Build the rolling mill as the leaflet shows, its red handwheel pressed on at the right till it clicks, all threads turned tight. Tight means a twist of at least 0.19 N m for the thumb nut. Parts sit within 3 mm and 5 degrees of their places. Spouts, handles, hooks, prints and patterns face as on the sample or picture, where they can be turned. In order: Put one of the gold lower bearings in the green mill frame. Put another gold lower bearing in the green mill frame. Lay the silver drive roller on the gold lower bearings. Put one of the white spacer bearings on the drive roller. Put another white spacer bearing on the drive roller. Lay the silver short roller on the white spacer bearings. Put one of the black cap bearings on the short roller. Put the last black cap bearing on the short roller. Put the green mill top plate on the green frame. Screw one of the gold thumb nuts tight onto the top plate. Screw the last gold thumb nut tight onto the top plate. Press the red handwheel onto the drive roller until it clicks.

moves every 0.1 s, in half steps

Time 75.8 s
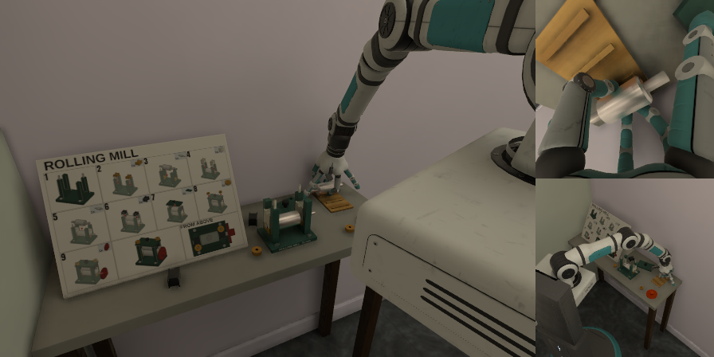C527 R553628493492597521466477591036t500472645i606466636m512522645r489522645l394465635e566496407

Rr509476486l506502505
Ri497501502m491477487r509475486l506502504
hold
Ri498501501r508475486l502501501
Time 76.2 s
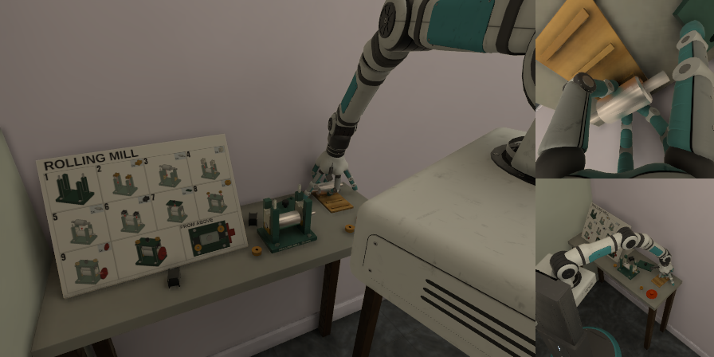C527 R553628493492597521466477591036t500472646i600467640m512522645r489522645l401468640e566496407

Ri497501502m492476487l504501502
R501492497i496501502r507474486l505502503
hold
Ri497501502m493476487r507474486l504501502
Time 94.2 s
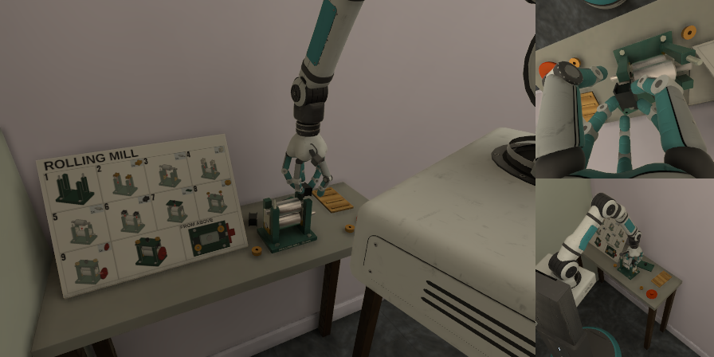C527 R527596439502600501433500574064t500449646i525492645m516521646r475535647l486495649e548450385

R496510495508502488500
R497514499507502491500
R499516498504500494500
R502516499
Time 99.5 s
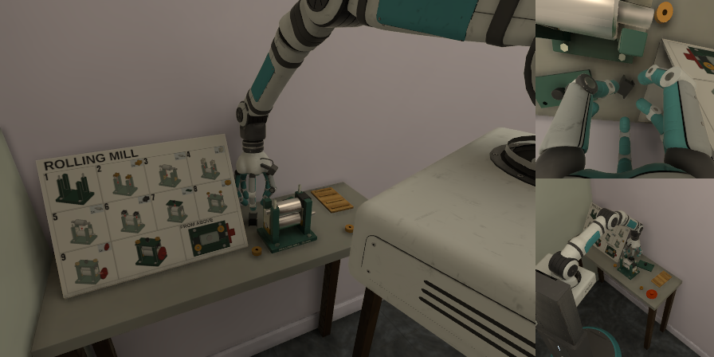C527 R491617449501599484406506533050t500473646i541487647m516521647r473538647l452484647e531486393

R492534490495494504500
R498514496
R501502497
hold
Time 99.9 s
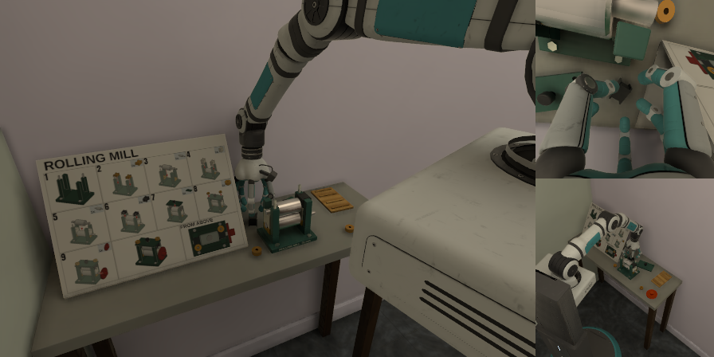C527 R490620449500599483405505532050t500473646i541487647m516521647r473538647l452484647e531490394

hold
R502510499
R502522499
R502530499499500498500
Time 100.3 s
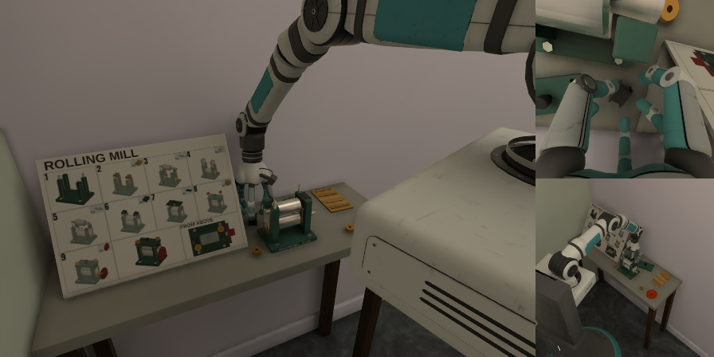C527 R490623449500599483405505532050t500473646i541487647m516521647r473538647l452484647e530493394

R502532499
R504530498
R502522499
R502512499
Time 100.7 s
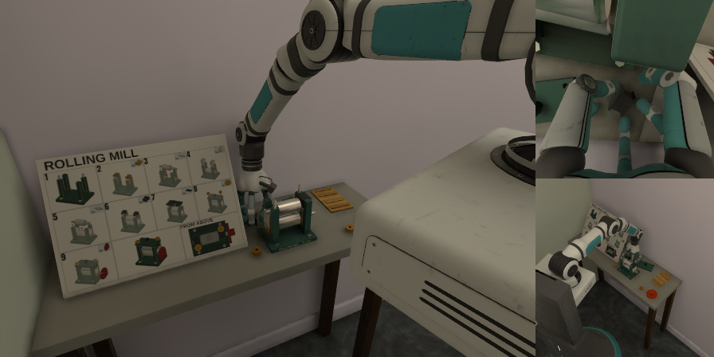C527 R490629449500598482405506532050t500473646i541487647m516521647r473538647l452484647e530499394

hold
hold
hold
Rt500508500m495494500
hold
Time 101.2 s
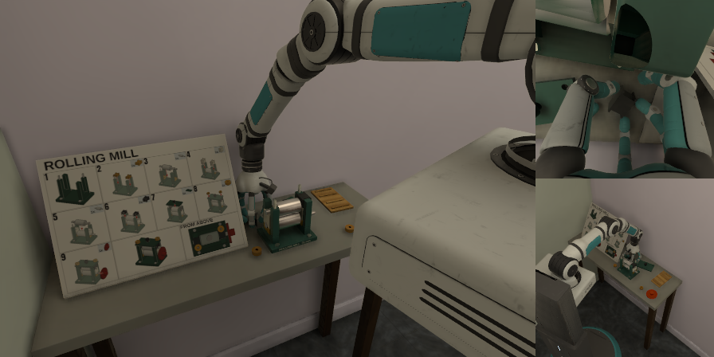C527 R490630449500598483405506532046t500477647i541487647m514519647r473538647l452484647e530500394

Rt500507500
hold
Rt500504499m497495498
Rt500506499m495493497
Rt500507498m494491496
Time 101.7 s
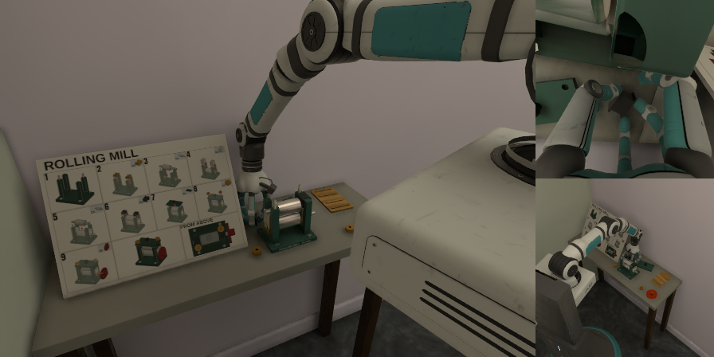C527 R490630449500598483405506532042t500481647i541487647m512517647r473538647l452484647e530500394

Rt500508497m493490495
Rt500507496m493488494
Rt500508495m494486493
hold
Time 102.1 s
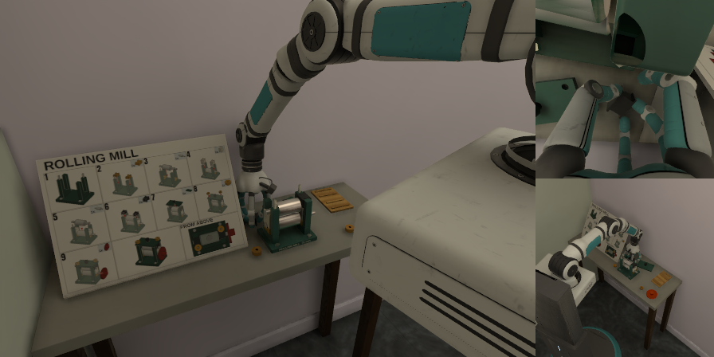C527 R490630449500598483405506532040t500481647i541487647m510516647r473538647l452484647e530500394

hold
R502484499
R502470499
R502456499
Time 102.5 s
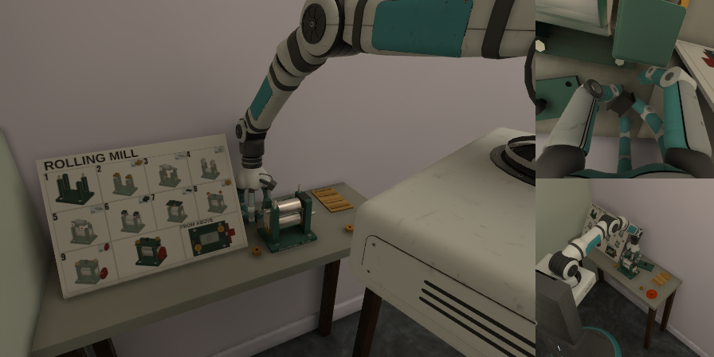C527 R490627449500598483405506532040t500481647i541487647m510516647r473538647l452484647e530497394

R504444498
R508430503
R515420505
R518410508
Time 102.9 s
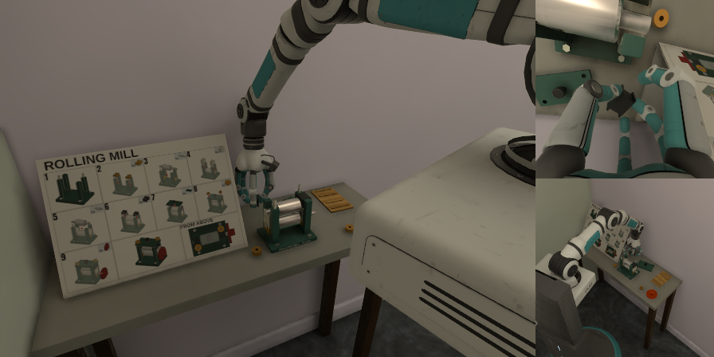C527 R492610449500599483405506532040t500481647i541487647m510516647r473538647l452484647e532484393

R520406507
R521420498500496500500
R519438483500490500500
R523454460500478500500
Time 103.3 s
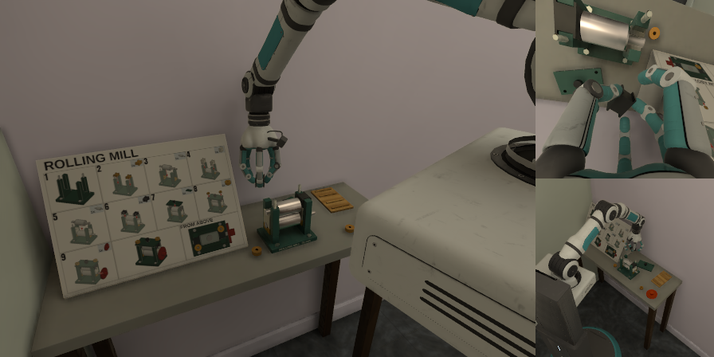C527 R496595448501599483404505526040t500481647i541487647m510516647r473538647l452484647e535470391

R527466439502468499500
R530478425502464499500
R530488425500464500500
R525504436498466501500
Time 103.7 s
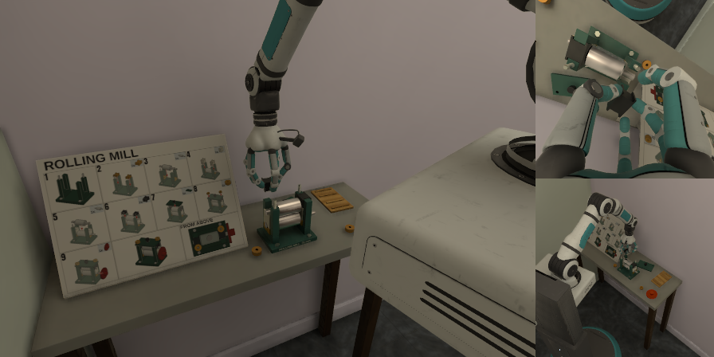C527 R502591432505599485400505500040t500481647i541487647m510516647r473538647l452484647e536456383

R520518449497472499500
R511524469497484499500
R504524490
R504514498
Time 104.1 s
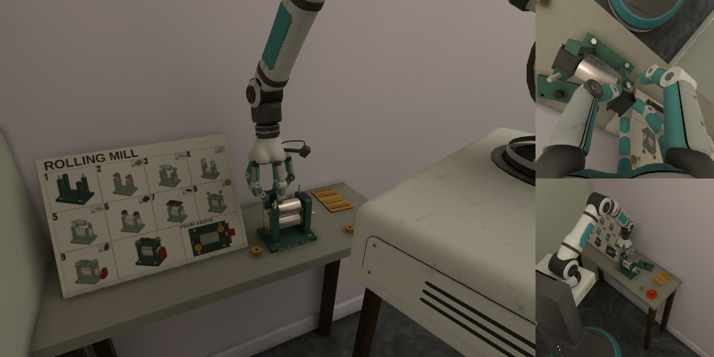C527 R504597427507599484401505490040t500481647i541487647m510516647r473538647l452484647e535455382

hold
hold
R502498499
hold
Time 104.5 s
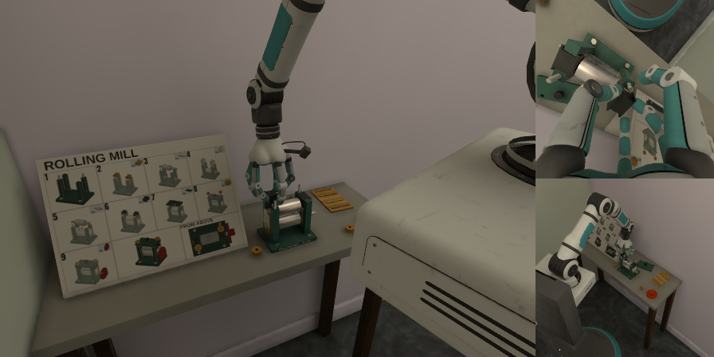C527 R504597427507599484401505490040t500481647i541487647m510516647r473538647l452484647e535456383

R503500497503494503500
R504504494509490505500
R504510494509492505500
R501514497507494506500
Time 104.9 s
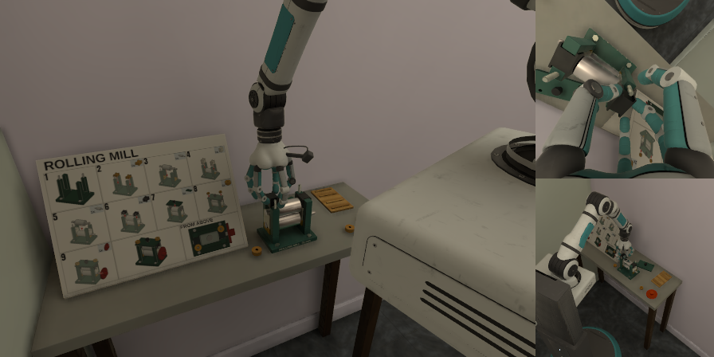C527 R504599426505599489401503484040t500481647i541487647m510516647r473538647l452484647e535455382

R502516499
R503516501
R502514499
R502512499
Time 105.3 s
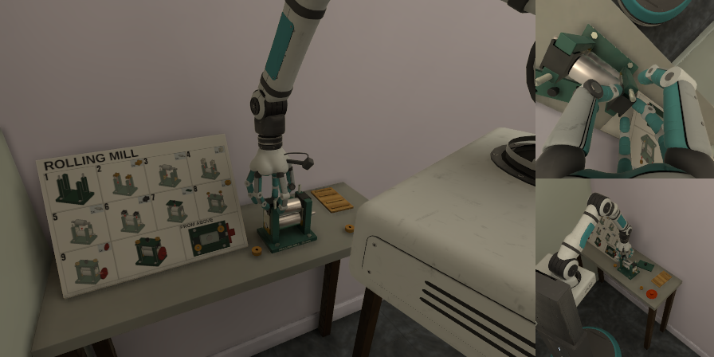C527 R504602427504599490401502484040t500481647i541487647m510516647r473538647l452484647e535457383

hold
R502500499
Rt500501500m501498499
Rm502496498
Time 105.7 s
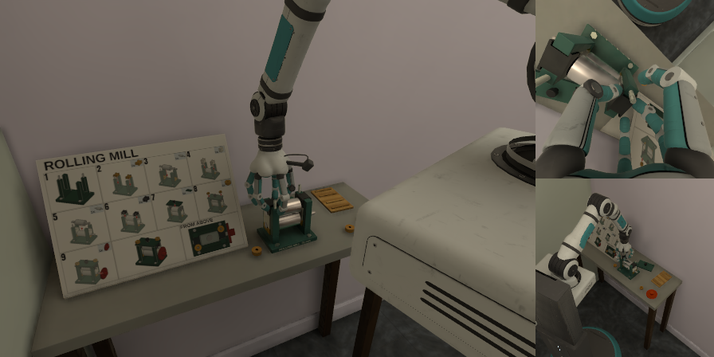C527 R504603426504599490401502484041t500481647i541487647m510517648r473538647l452484647e534458383

Rt500493500i494502500m506504499r505494500l507503500
Rt500489498m506506499
Rt500489497m505507499
Rt500496500m502505501
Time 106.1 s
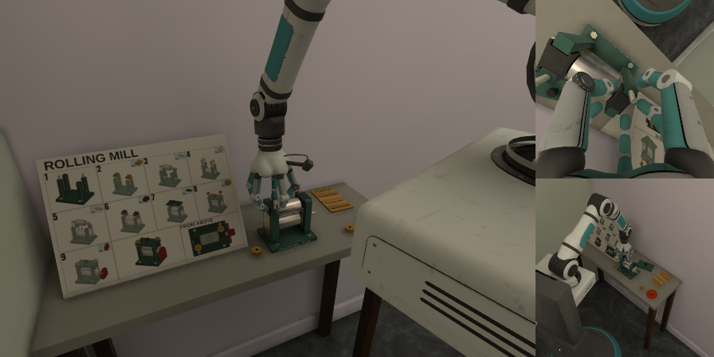C527 R504603426504599490401502484049t500470645i535489647m516522646r477532647l458487647e534458383

Rt500503501m500501500r500499500
Rm499499500l501500500
Rt500504501m499498500
hold
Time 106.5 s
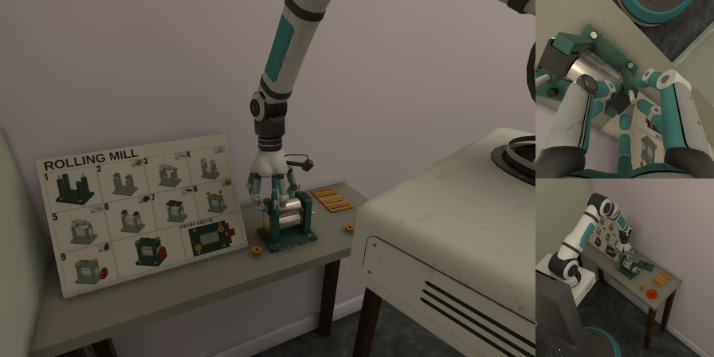C527 R504603426504599490401502484045t500475647i535489647m516522647r477532647l459487647e534458383

hold
Rt500501500
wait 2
R504486498
R504476498
R502470499
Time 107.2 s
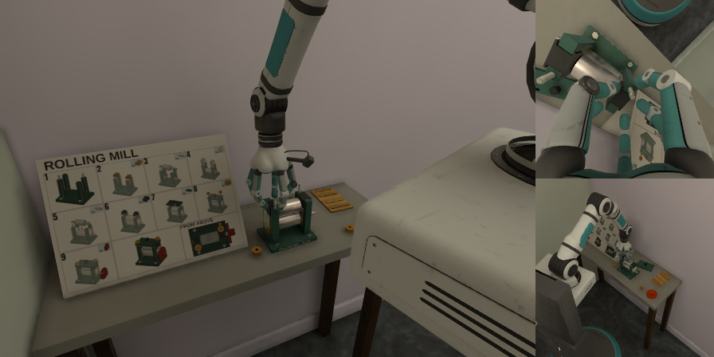C527 R504600426503599491401502484044t500476647i535489647m515522647r477532647l459487647e535456382

R502474499
R502482499
hold
hold
hold
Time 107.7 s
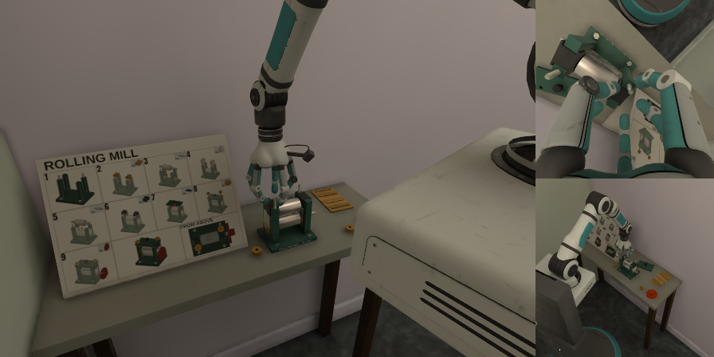C527 R504597426504599490401502484044t500476647i535489647m515522647r477532647l459487647e536453381

Rt500497501i503499501m502502501r499502501l498499501
Rt500482505i515495504m511514505r492512504l487496503
Rt500463507i528491504m523531506r481526504l474492503
Rt500448501i542486501m527537502r477532501l462488500
Rt500459497i534489497m522531497r478530496l471490497
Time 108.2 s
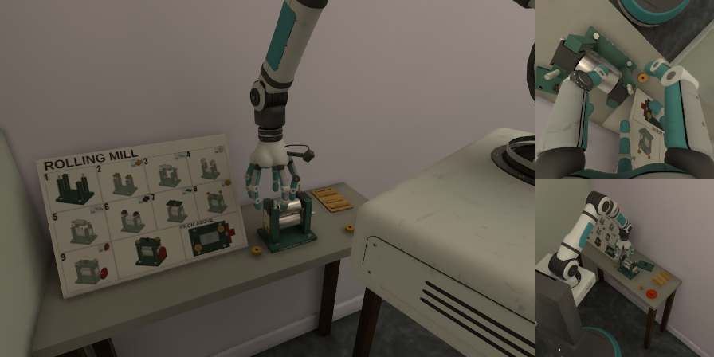C527 R504597426504599490401502484107t500440654i561480652m535547653r461554651l435479651e536453381

Rt500473494i524492495m518525493l480493496
Rt500485495i512496496l490497497
Ri506498498
Rt500495498
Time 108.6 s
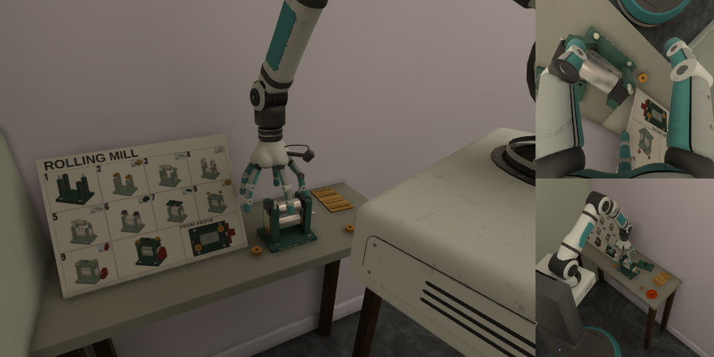C527 R504597426504599490401502484158t500411647i585472647m552571647r448572647l415473647e536453381

Rt500497499
Rt500499500m501501500
R502496499t500501500
R502492499
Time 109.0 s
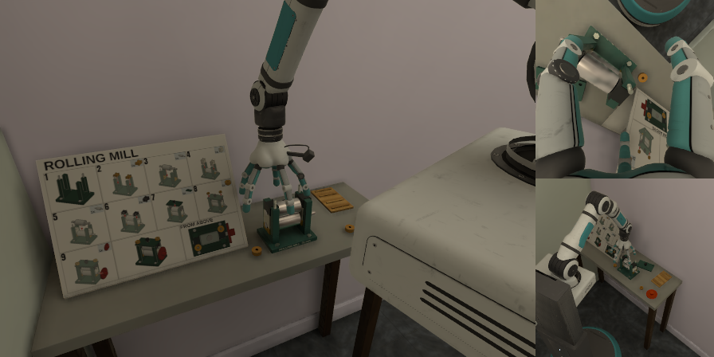C527 R504597426504599490401502484158t500409646i585472647m553573646r448572647l414472647e536453381

R502490499
R502490499
R502490499
hold
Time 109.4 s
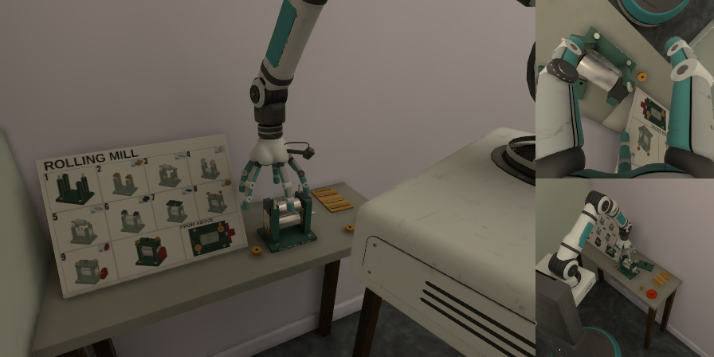C527 R504595426504599490401502484158t500410646i585472647m553573647r448572647l414472647e536452380

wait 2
Rt500504500i497501500m498497500r502497500l503501500
Rt500507500i494502500m496494500r504494500l507502500
R504498498500502500500t500510500i491503500m494492500r505492500l509503500
Rt500511500i490503500m494492500r506492500l510503500
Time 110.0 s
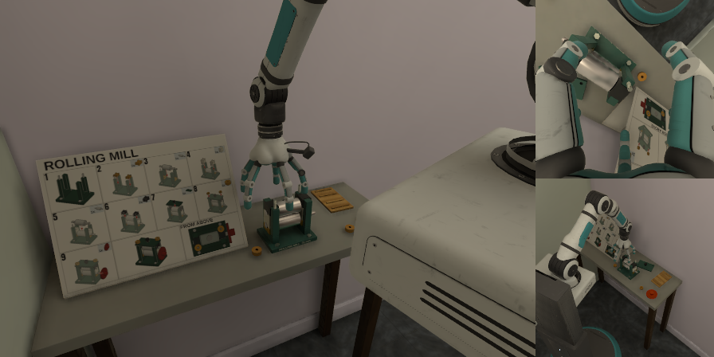C527 R504595426504599490401502484149t500417647i579474647m549567647r452567647l421475647e536452380

Rt500509500i490503500m494492500r506492500l510503500
Rt500506500i490503500m494492500r506491500l510503500
Rt500505500i490503500m493491500r506491500l510503500
Rt500505500i490503500m493491500r506491500l510503500
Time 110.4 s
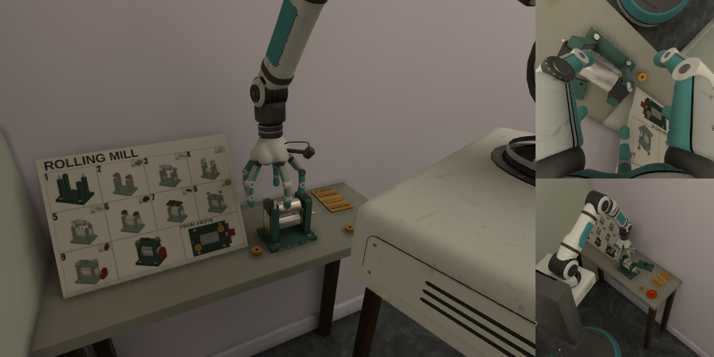C527 R504595426504599490401502484126t500427647i567478647m541557647r459556647l433478647e536452380

Rt500506500i490503500m493491500r507491500l510503500
Rt500507500i490504500m494491500r507491500l510503500
Rt500508500i489504500m494491500r507491500l511503500
Rt500509500i489504500m493491500r507491500l511504500
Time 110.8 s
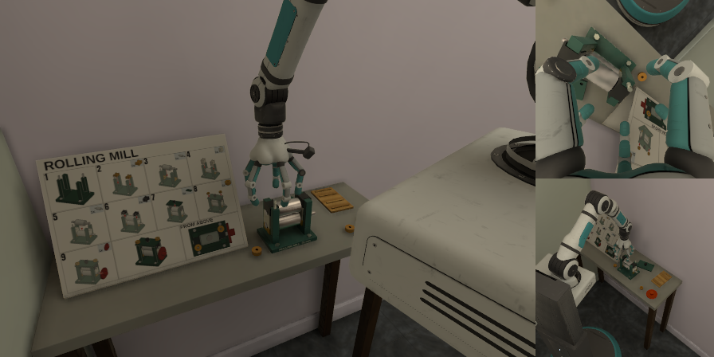C527 R504595426504599490401502484106t500434647i556482647m535548647r466547647l443482647e536452380

Rt500509500i489503500m493490500r507491500l511504500
Rt500508500i489503500m493490500r507490500l511504500
R502500499500502500500t500509500i489504500m493490500r507490500l511504500
Rt500510500i488504500m493490500r507490500l511504500
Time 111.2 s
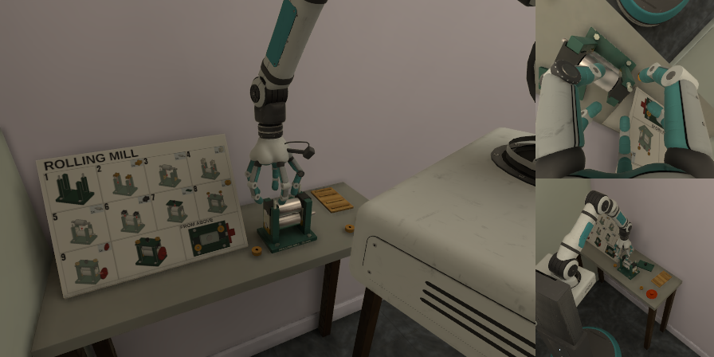C527 R504595426504599490401502485077t500446647i542486647m526535647r475535647l458486647e536452380

R502498499t500511500i488504500m493490500r507490500l512504500
Rt500511500i488504500m493490500r507490500l512503500
R502498499500502500500t500511500i489504500m493490500r507490500l512503500
Rt500511499i494502499m496495499r504495499l506502499
